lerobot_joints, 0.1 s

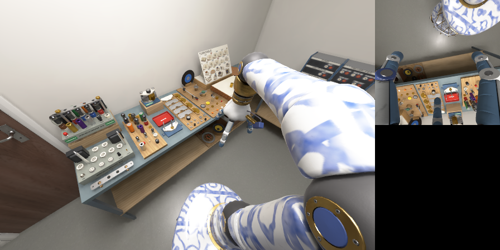R joints 0 -11 0 111 0 80 -90, 357 1 1219, 0 0 -100, 0 100 0, 142, tips 0 -82 147, 71 41 147, -71 41 147. Torso joints 590. Base. Head 3 48. Camera 19 155 1613, 67 4 -74, 5 -100 0
{"j1.pos": 0.1, "j2.pos": -11.0, "j3.pos": 0.3, "j4.pos": 110.5, "j5.pos": 0.0, "j6.pos": 80.4, "j7.pos": -89.8, "grip.pos": 100, "thumb_x.pos": 0.0, "thumb_y.pos": -81.8, "thumb_z.pos": 146.7, "index_x.pos": 70.7, "index_y.pos": 40.8, "index_z.pos": 146.7, "middle_x.pos": -70.7, "middle_y.pos": 40.8, "middle_z.pos": 146.7, "t1.pos": 590.3, "forward.pos": 0.0, "left.pos": 0.0, "turn_left.pos": 0.0, "pan.pos": 3.1, "tilt.pos": 48.0}

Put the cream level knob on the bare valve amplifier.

{"j1.pos": 0.1, "j2.pos": -10.7, "j3.pos": 0.4, "j4.pos": 110.3, "j5.pos": 0.0, "j6.pos": 80.4, "j7.pos": -89.7, "grip.pos": 100, "thumb_x.pos": 0.0, "thumb_y.pos": -81.8, "thumb_z.pos": 146.7, "index_x.pos": 70.7, "index_y.pos": 40.8, "index_z.pos": 146.7, "middle_x.pos": -70.7, "middle_y.pos": 40.8, "middle_z.pos": 146.8, "t1.pos": 590.3, "forward.pos": 4.4, "left.pos": 2.0, "turn_left.pos": 0.8, "pan.pos": 3.1, "tilt.pos": 48.0}
